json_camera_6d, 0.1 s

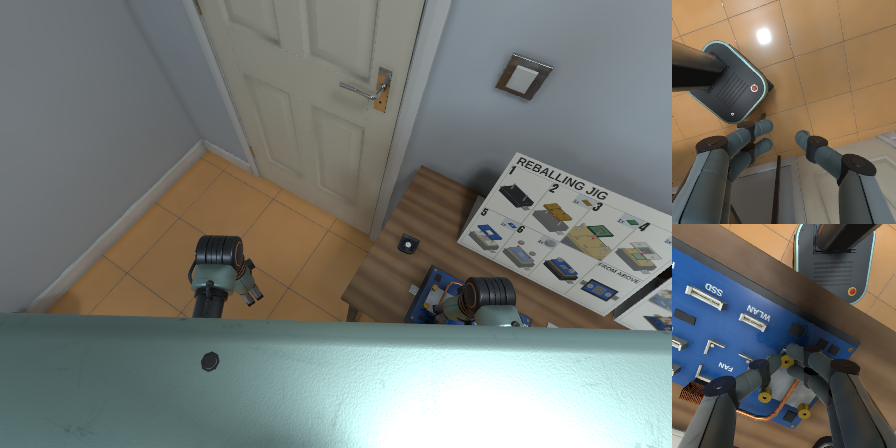R 288 237 801, 0 44 90, -100 -1 1, 5, tips 0 -11 145, 12 10 146, -12 10 146. L -224 164 798, -3 46 89, -62 -70 35, 24, tips 0 21 145, 12 -20 147, -12 -20 146. Base. Camera 872, 0 -44 -90
{"right": {"position": [0.288, 0.237, 0.801], "rotation": [-0.013, 0.898, -0.441, -1.000, -0.012, 0.005], "gripper": 0.005, "thumb": [0.000, -0.011, 0.145], "index": [0.012, 0.010, 0.146], "middle": [-0.012, 0.010, 0.146]}, "left": {"position": [-0.224, 0.164, 0.798], "rotation": [-0.782, 0.542, -0.308, -0.623, -0.700, 0.348], "gripper": 0.024, "thumb": [0.000, 0.021, 0.145], "index": [0.012, -0.020, 0.147], "middle": [-0.012, -0.020, 0.146]}, "base": [0.000, 0.000, 0.000]}

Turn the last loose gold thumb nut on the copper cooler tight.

{"right": {"position": [0.287, 0.237, 0.800], "rotation": [-0.489, 0.783, -0.385, -0.872, -0.440, 0.213], "gripper": 0.000, "thumb": [0.000, -0.004, 0.142], "index": [0.012, 0.004, 0.144], "middle": [-0.012, 0.005, 0.144]}, "left": {"position": [-0.225, 0.164, 0.798], "rotation": [-0.782, 0.542, -0.308, -0.623, -0.700, 0.349], "gripper": 0.024, "thumb": [0.000, 0.021, 0.145], "index": [0.012, -0.020, 0.147], "middle": [-0.012, -0.020, 0.147]}, "base": [0.000, 0.000, 0.000]}
